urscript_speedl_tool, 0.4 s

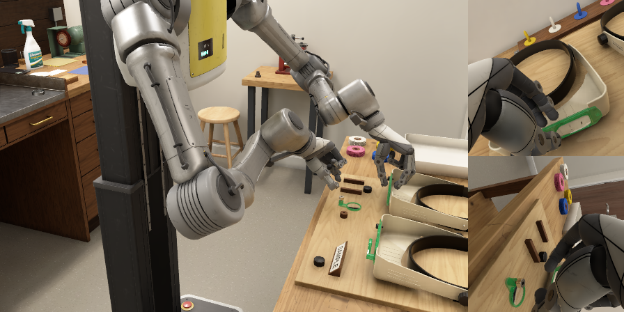R 258 532 1033, 60 77 -22, 35 0 94, 12, tips 16 31 122, 18 71 124, 7 47 80, -11 43 71. L 397 536 1048, -5 98 -17, -96 0 30, 14, tips 16 -35 134, 26 -65 136, 7 -65 135, -11 -45 62. Base. Camera 1466, 0 40 91, 100 0 0

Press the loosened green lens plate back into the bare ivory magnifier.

speedl(in_tool([0.000, 0.000, 0.000, 0.00, 0.00, 0.00]), a=5) # right
rq_move(225) # right
set_thumb([0.000, 0.000, 0.000]) # right
set_index([0.000, 0.000, 0.000]) # right
set_middle([0.000, 0.000, 0.000]) # right
set_ring([0.000, 0.000, 0.000]) # right
speedl(in_tool([0.000, 0.000, 0.000, 0.00, 0.00, 0.00]), a=5) # left
rq_move(138) # left
set_thumb([-0.007, 0.030, 0.000]) # left
set_index([0.000, -0.036, 0.000]) # left
set_middle([0.000, -0.035, 0.000]) # left
set_ring([0.000, 0.002, 0.014]) # left
set_base([0.000, 0.000, 0.000])
